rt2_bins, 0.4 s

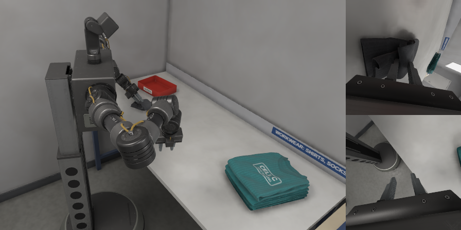R 330 -341 271, 1 34 -94, 100 -5 0, 39. L 325 480 37, 58 -53 -62, 46 -41 79, 24. Base. Camera 99 -1268 1046, 22 82 -53, 97 -23 6

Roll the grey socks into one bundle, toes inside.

0 128 128 128 128 128 128 164 110 146 145 155 157 127 175 128 128 128
